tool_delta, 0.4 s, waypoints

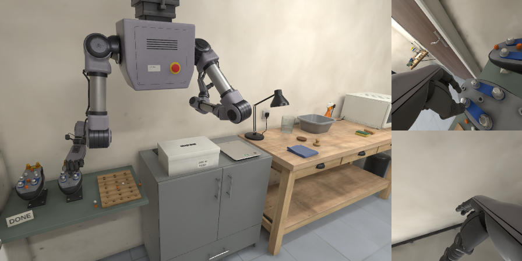R 104 149 1405, 64 -68 35, -73 -41 55, 96, tips 15 -12 123, 26 105 124, 5 106 125, -16 106 122, -40 102 103. L -593 604 997, -1 100 1, 1 -1 100, 12, tips 15 -28 125, 22 -66 126, 5 -44 74, -11 -40 66, -27 -37 59. Base. Camera 813, 1 34 94, 100 -3 0

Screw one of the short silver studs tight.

R500500500t500500500 L500500517500499500500t500500500i500500500m500500499r500500500l500500500 B500500500
